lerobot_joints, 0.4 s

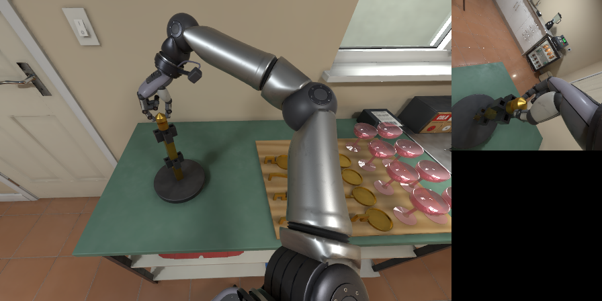R joints 126 45 71 72 -42 -78 -46, 533 -144 300, 0 0 -100, 30 96 0, 13, tips 11 20 105, 13 55 105, 5 37 64, -8 34 56. Torso joints 682. Base. Head -37 46. Camera 116 -50 576, 56 -41 -72, -60 -80 0
{"j1.pos": 126.2, "j2.pos": 45.0, "j3.pos": 70.6, "j4.pos": 72.4, "j5.pos": -41.6, "j6.pos": -78.3, "j7.pos": -46.4, "grip.pos": 16, "thumb_x.pos": 11.0, "thumb_y.pos": 20.5, "thumb_z.pos": 104.9, "index_x.pos": 13.4, "index_y.pos": 55.5, "index_z.pos": 105.4, "middle_x.pos": 5.5, "middle_y.pos": 37.1, "middle_z.pos": 63.8, "ring_x.pos": -8.2, "ring_y.pos": 34.0, "ring_z.pos": 56.4, "t1.pos": 681.7, "forward.pos": 0.0, "left.pos": 0.0, "turn_left.pos": 0.0, "pan.pos": -36.7, "tilt.pos": 46.0}

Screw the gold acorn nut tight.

{"j1.pos": 126.2, "j2.pos": 45.0, "j3.pos": 70.6, "j4.pos": 72.6, "j5.pos": -41.7, "j6.pos": -78.3, "j7.pos": -46.3, "grip.pos": 24, "thumb_x.pos": 9.9, "thumb_y.pos": 16.5, "thumb_z.pos": 104.4, "index_x.pos": 14.8, "index_y.pos": 59.9, "index_z.pos": 105.4, "middle_x.pos": 5.5, "middle_y.pos": 37.1, "middle_z.pos": 62.9, "ring_x.pos": -8.2, "ring_y.pos": 34.0, "ring_z.pos": 55.9, "t1.pos": 681.6, "forward.pos": -0.2, "left.pos": -0.1, "turn_left.pos": 0.0, "pan.pos": -36.7, "tilt.pos": 46.0}
